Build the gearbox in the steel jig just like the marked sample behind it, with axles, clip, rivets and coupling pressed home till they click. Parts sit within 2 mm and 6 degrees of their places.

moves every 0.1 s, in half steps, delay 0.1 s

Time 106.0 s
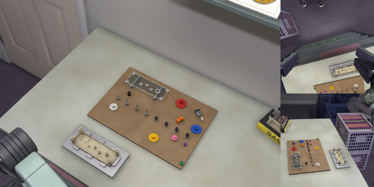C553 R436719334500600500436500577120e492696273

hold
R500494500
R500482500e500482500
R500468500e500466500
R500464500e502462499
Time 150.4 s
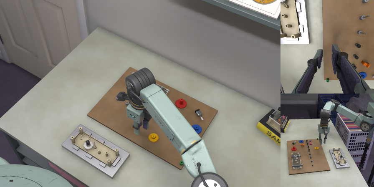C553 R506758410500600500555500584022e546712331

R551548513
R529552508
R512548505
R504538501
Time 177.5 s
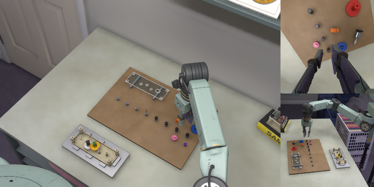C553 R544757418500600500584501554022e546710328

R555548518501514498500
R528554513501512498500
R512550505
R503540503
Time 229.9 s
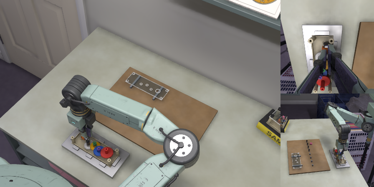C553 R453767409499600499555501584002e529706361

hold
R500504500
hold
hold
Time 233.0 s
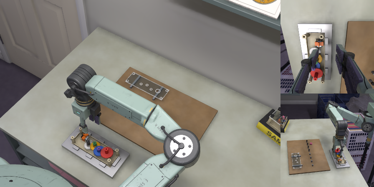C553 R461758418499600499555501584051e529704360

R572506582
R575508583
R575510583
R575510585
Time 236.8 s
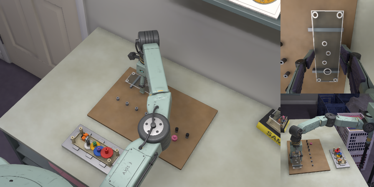C553 R509775472500600500555500584059e512720381

R496442493
R489424484
R476424465
R461436440
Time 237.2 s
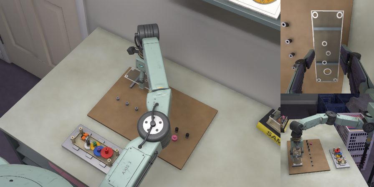C553 R508764470500600500555500584059e512715380

R451460422
R444480412
R439494409
R439500409
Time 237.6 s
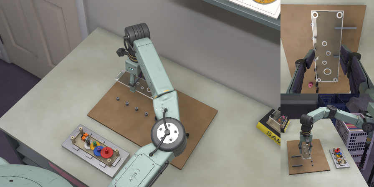C553 R498754455501600501555498584059e523708369

R437500408
R439500409
R439502407
R439502409e520496467
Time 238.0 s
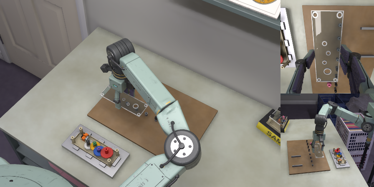C553 R485754436501600501555499584059e531705358

R439502407
R439500409
R443502414
R447508421
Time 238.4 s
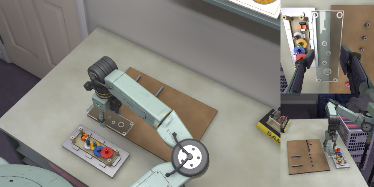C553 R471754414501600501555499584059e535702350

R455516434
R465524448
R476530465
R489532482
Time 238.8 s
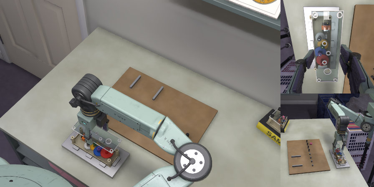C553 R463757402501600501555499584059e535701348

R494526493
R499514498
hold
hold
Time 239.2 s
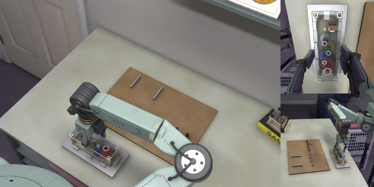C553 R461762400500600500555500584059e536703348

hold
hold
R498500501499500498500
R499502502
R501510502499500498500
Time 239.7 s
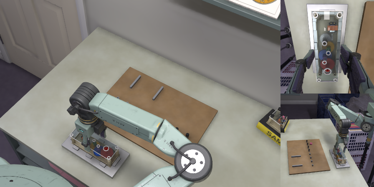C553 R461763400501600500555500584059e536703349

R500516500
R499516498
R500516500
R500510500
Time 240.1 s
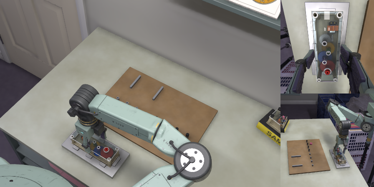C553 R461766400501600500555500584059e536704349

hold
hold
R500502500499500498510
R500502500499500498509
hold
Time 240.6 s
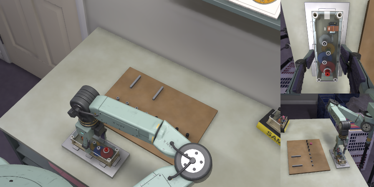C553 R461766400501600500555499584060e536704349

hold
R500496500
R500478500
R505460503500500500460
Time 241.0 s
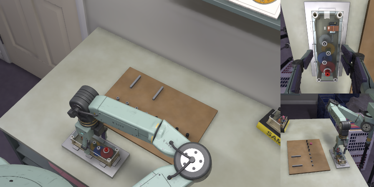C553 R461766400501600500555499584068e536704350

R522450513500500500460
R544452523500500500460
R565472538500500500462
R582492548500500500500
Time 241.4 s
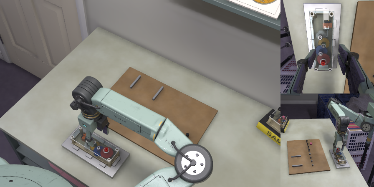C553 R466757402501600500555499584050e536701346

R591506551
R593510551500500500500
R589510550
R589510552
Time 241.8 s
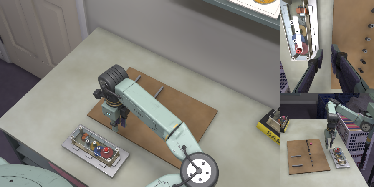C553 R487757414500600500555500584020e540706342

R589512550
R586512549
R577516545
R568520541502500499500
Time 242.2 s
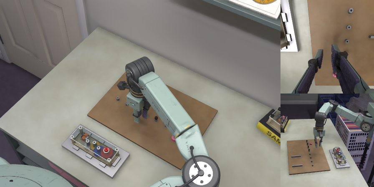C553 R503759423500600499555500584020e541709342

R552528531
R540534524
R523534514
R512530507
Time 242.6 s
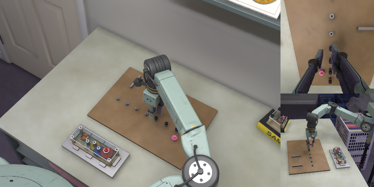C553 R515764430500600500555500584020e541713344

R505518503
hold
R500500500500500500500
hold
hold
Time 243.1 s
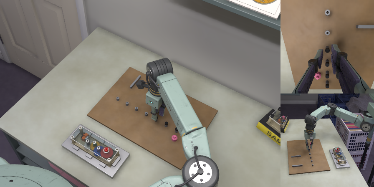C553 R517769431500600500555500584020e542715345

R498508501
R498516501
R500520500
R500516500
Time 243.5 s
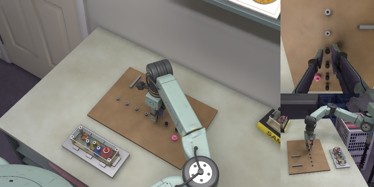C553 R517771432500600500555500584020e542716345

R500510500
hold
hold
R500500500
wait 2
R500500500500500500480
hold
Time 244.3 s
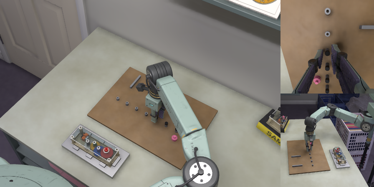C553 R517772432500600500555500584020e542717345

hold
hold
hold
hold
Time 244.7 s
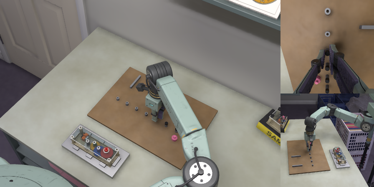C553 R517772432500600500555500584010e542717345

hold
hold
R500488500
R500464500
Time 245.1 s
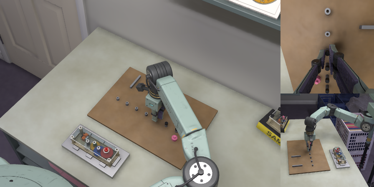C553 R517772432500600500555500584009e542717345

R493440498
R479422493
R456424485
R427444477
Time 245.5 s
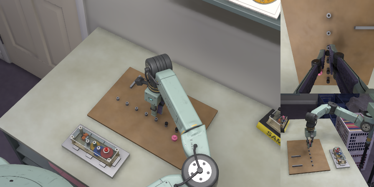C553 R515761431500600500555500584009e541711345

R404466469
R397486464
R392498463
R392502463e486494523
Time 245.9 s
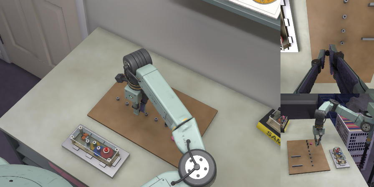C553 R497753425501600500555499584009e538705346

R393500465
R392500463
R390500464
R395500465
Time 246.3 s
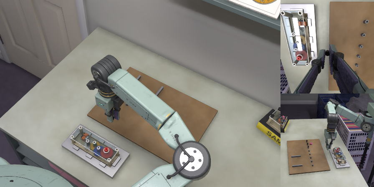C553 R474753417501600500555499584009e534703351

R397502466
R408504469e468506548
R420510472e473526551
R433520477e475524544
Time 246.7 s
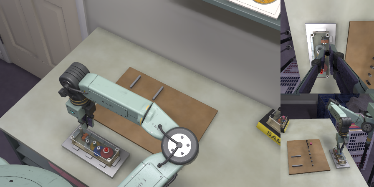C553 R452753410501600500555499584009e527700360

R452526484e481510528
R473530491
R491526496
hold
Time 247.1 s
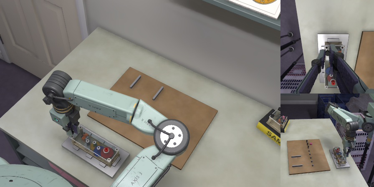C553 R442758406501600500555500584009e522703367

hold
R500500500
hold
hold
hold
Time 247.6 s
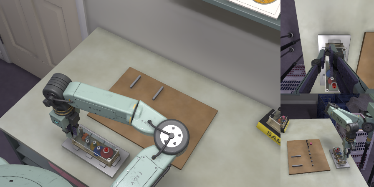C553 R441760406500600500555500584009e523704367

hold
R500502500
R500508500
R500512500
R500512500
R500512500
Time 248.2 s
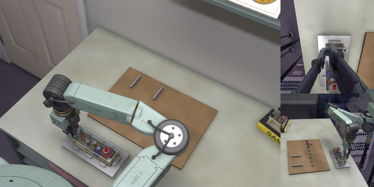C553 R441761406500600500555500584009e523704367

hold
hold
R500500500
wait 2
R500506500
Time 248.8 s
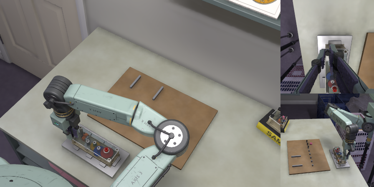C553 R441763406500600500555500584009e523705368

R500514500
R500516500
R500522500
hold
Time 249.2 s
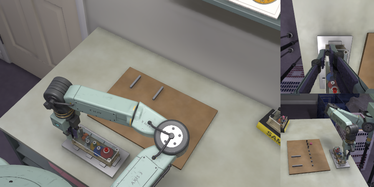C553 R441764406500600500555500584009e523705368

hold
R502512501
R502504501
R500500500
R500496500
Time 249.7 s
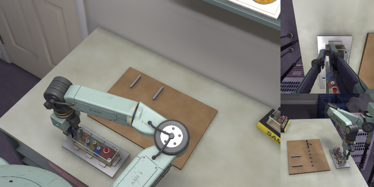C553 R441764406500600500555500584009e523705368

R500494500
hold
hold
hold
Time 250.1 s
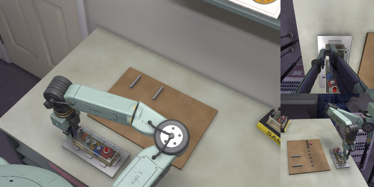C553 R441763406500600500555500584009e523705367

hold
R500504500
R500506500500500500510
R500504500500500500507
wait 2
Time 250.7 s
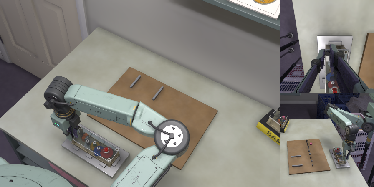C553 R441764406500600500555500584014e523705368

R502498499500500500504
R504478501
R511458503
R540458510
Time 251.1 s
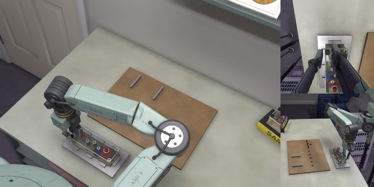C553 R441762406500600500555500584020e523705367

R575472516
R598488523
R606500524
R611506527
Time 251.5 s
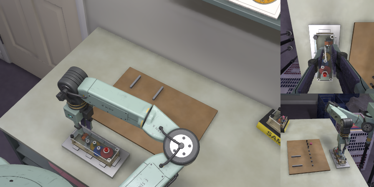C553 R455755409499600500555500584020e530705359

R611508525
R609508526
R611508525
R608508524
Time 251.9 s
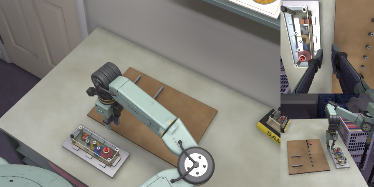C553 R479757415499600500555501584020e539710348

R611510525
R609508526
R609508526
R602512524
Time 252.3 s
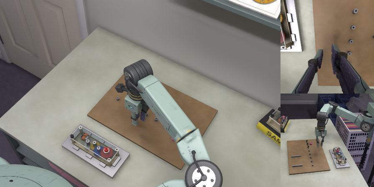C553 R502758420499600500555501584020e543713341

R591518520
R573526517501500498500
R554534514
R534536509
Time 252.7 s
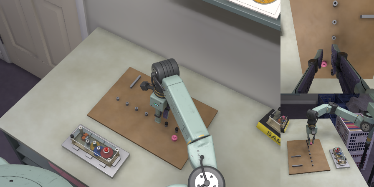C553 R522762424499600500555501584020e544716338

R516532506
R507520502
hold
hold
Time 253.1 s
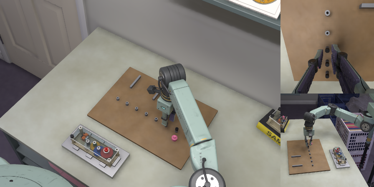C553 R526769425500600500555500584020e545720338

R498500501
hold
hold
R500508500
R500514500
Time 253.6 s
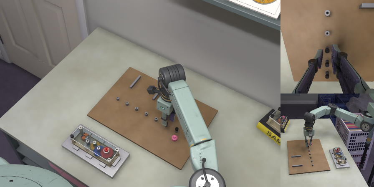C553 R526769426500600500555500584020e545720338

R500518500
R500516500e502514499
R500512500e502514499
hold
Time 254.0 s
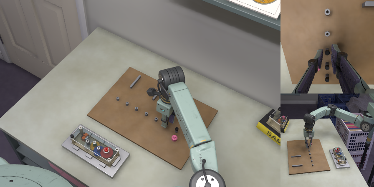C553 R526772426500600500555500584020e545722338

hold
hold
hold
R500500500500500500480
hold
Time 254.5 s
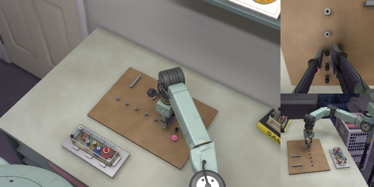C553 R526773426500600500555500584020e546723338

hold
hold
hold
hold
